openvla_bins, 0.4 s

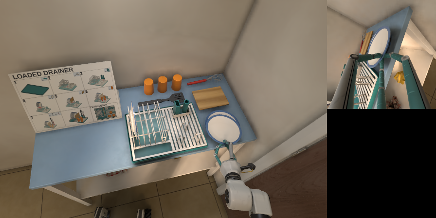R 290 161 930, 11 -52 85, -11 84 53, 0, tips 0 -6 197, 3 3 199, -4 3 199. Base. Camera 899, 5 -54 -84

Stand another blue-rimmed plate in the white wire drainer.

111 90 74 98 106 168 78 128 128 128 128 128 128 128 128 128 128 128 128
